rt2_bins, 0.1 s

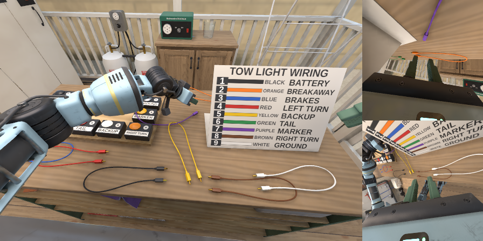R 424 -342 1119, 10 58 -81, 3 -82 -58, 26. L 663 -1 955, 48 -52 -71, 69 72 -6, 26. Base. Head 5 47. Camera 177 6 1346, 68 6 -73, 8 -100 0

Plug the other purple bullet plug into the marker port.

0 128 128 128 128 128 128 196 128 126 117 129 127 126 196 128 128 128 128 128
